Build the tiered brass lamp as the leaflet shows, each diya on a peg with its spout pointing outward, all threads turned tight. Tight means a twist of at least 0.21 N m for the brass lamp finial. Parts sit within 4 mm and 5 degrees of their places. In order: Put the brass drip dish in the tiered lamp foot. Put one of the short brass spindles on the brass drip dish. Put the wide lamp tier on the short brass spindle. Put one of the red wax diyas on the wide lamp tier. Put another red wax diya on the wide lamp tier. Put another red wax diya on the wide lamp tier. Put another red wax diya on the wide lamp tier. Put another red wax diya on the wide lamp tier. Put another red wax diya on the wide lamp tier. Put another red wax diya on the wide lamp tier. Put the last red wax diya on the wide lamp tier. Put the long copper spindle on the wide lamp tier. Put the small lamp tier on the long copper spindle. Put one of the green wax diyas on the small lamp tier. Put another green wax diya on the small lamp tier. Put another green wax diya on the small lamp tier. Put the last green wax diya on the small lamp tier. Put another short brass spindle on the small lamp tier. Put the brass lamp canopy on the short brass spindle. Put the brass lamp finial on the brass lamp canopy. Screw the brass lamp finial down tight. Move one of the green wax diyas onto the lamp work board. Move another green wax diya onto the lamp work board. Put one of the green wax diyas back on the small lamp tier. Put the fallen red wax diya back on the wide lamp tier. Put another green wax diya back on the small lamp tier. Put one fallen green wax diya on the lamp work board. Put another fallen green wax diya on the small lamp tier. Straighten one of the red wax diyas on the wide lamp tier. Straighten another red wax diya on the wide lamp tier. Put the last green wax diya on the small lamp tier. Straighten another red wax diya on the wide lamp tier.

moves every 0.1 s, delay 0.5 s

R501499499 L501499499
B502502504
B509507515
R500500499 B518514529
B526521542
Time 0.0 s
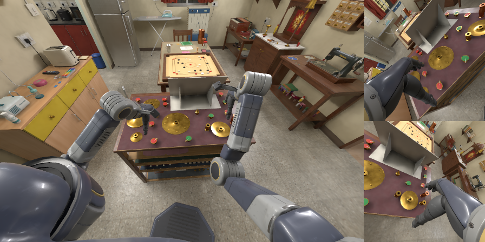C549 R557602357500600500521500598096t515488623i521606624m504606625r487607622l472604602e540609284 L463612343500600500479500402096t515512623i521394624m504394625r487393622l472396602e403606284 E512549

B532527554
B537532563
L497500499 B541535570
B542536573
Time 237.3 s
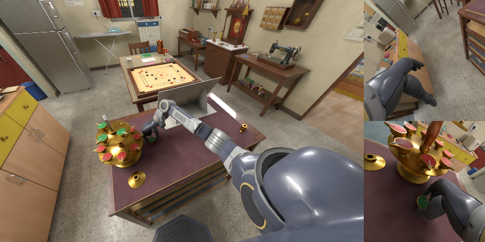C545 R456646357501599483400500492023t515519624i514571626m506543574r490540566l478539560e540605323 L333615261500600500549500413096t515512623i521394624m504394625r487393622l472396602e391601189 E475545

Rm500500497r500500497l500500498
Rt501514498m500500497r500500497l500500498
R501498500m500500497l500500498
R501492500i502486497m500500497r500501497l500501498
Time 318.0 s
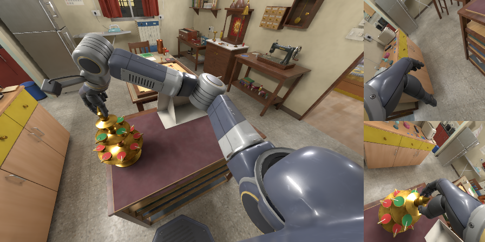C545 R426574336500600500419500559024t514527624i524566625m507566625r490540560l479540555e521552333 L333614261500600500549500413096t515512623i521394624m504394625r487393622l472396602e391601189 E475545

hold
hold
R501499498499488500500t503511497i499493498
R501499498499476500500t501505499i499497499m500497499
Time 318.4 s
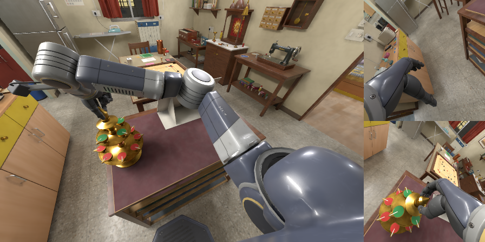C545 R426575336499600500466500594024t514527624i524566626m507566625r490541557l478541552e510545327 L333615261500600500549500413096t515512623i521394624m504394625r487393622l472396602e392601190 E475545

R502500499500463500500t500499500i500501500m500501500
R502500498500452500500t499498500i500502500m500502500e528517514
R502500499500448500500t499497500i500503500m500503500
R502499500500448500500t499496500i500503500m500504500
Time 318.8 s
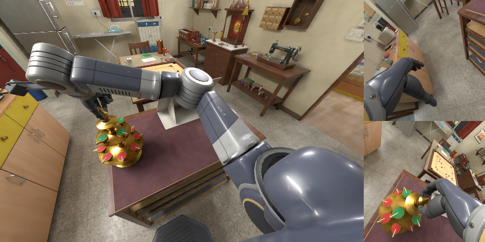C545 R426575335500600501466499594024t515527624i524566626m507566625r490542556l478541552e510545327 L333615261500600500549500413096t515512623i521394624m504394625r487393622l472396602e392601189 E475545

R502499500500448500500i500503500e501520502
R502499501500449501500
R501500501501449501500t500499500i500502500r500500503l501498502
R501500500501449500500t501503501i499495500m500496500r500498510l501498508
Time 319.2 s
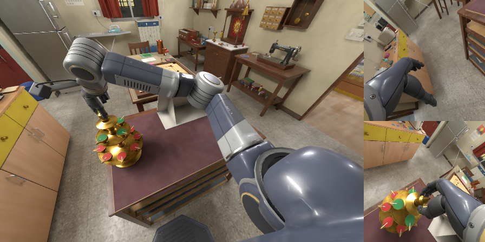C545 R426575335500600500419500559028t515525624i524568626m506569626r490542556l478541552e519550332 L333615261500600500549500413096t515512623i521394624m504394625r487393622l472396602e391601189 E475545

R501500499501457500500t501505501i499493500m500495500
R501499499500468501500t500505500m500495500
R502499500500482501500i500494500m500495500
R503499500501495500500t500503499i500497499m500499500
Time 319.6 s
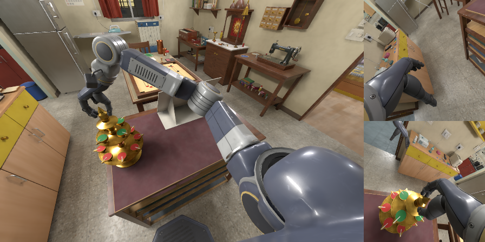C545 R426575336500600499401500486035t514522624i524572626m506572625r490542557l478541552e521558333 L333615261500600500549500413096t515512623i521394624m504394625r487393622l472396602e392601190 E475545

R503499500501510500500t500509498i500496499m500498499r500500499l500500499e510502506
R503499500500522500500t501514497i499494498m500496498r500500497l500500497
R503499500500535500500t502517496i499492497m500494497
R502500500500546500500t502515496i498491497m500493497r500500497e531506513
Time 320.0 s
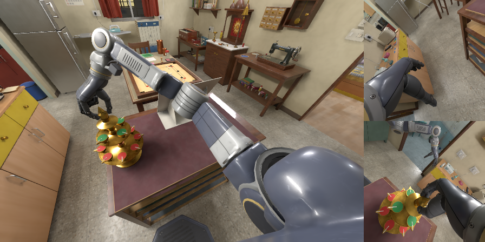C545 R426576336500600499424499435028t515524625i523567626m506567625r490540566l479539559e508556328 L333615261500600500549500413096t515512623i521394624m504394625r487393622l472396602e392601189 E475545

R502499499500551500500i498490497r500500497l501501498 Le499500501
R502499498500551500500r500500497l501501498
R501499498500551501500r500500497l501501498
R501499499500552501500t503514497r500500497l500500498
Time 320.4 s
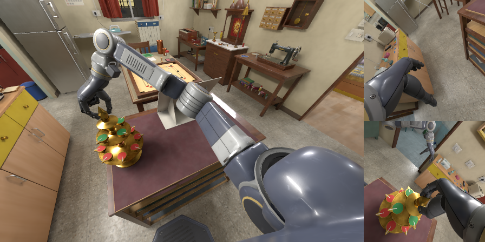C545 R426575336500600500409500459025t514527624i524566626m506567625r490540564l479539557e515558331 L333615261500600500549500413096t515512623i521394624m504394625r487393622l472396602e392601189 E475545

R501499498499553500500
R501499499499553500500r500501497l500500498e472479486
R501499499500544501500
R501499498500533500500
